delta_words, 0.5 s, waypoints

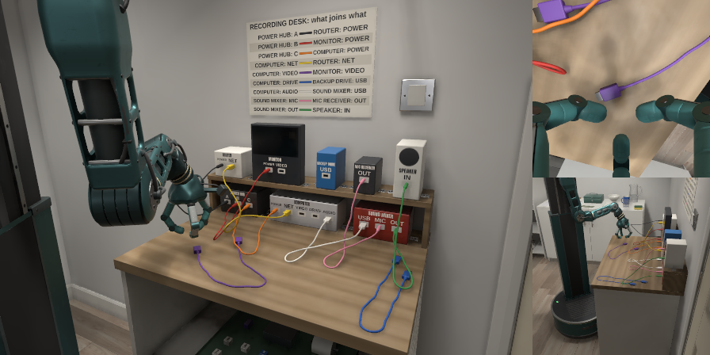R -206 371 833, 1 100 -1, -59 0 -81, 35, tips 0 -26 137, 22 13 136, -22 13 137. Base. Camera 430, -1 26 97, 100 2 0

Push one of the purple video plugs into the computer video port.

R up 1 close 1t500500500i500500500m500501500 B500500500
